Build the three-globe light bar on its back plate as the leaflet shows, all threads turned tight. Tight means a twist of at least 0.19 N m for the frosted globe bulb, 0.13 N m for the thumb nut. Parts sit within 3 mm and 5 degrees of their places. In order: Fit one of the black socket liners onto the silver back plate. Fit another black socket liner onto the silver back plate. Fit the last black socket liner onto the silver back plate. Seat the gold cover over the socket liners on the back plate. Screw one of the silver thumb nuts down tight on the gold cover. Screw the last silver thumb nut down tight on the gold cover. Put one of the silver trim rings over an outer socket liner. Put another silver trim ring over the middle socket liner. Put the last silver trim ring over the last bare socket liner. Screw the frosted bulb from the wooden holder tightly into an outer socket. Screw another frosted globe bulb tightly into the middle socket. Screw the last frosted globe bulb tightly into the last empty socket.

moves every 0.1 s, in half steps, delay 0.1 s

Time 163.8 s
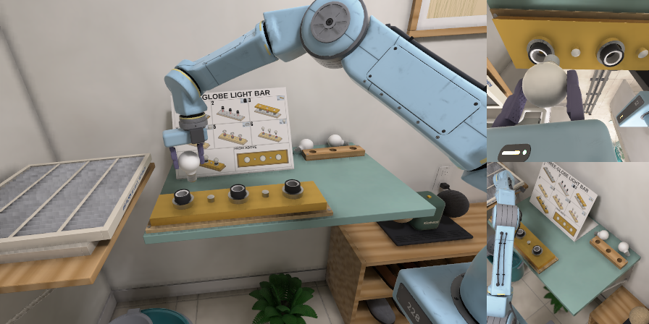C526 R463569400501600500592499539054e534498367

R474522492498478501500
R490508497
hold
hold
R498504501503500500500
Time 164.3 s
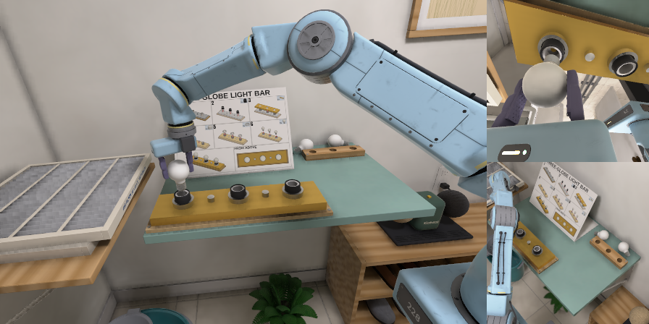C526 R459572398501600499588500548054e531502367

R498508501
R499512498
R500514500
R500514500
R500514500
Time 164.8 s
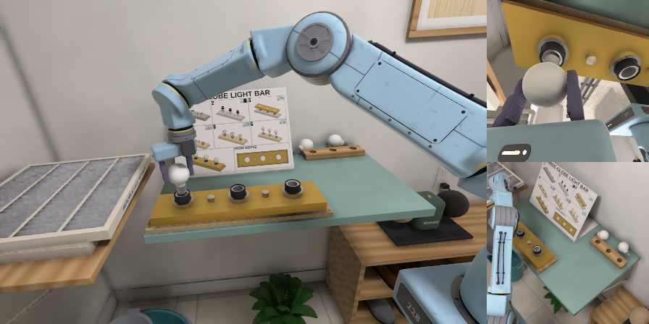C526 R459575398500600500588499548054e531503367

R500516500
R500516503
R500514503
R501510502
R501506502
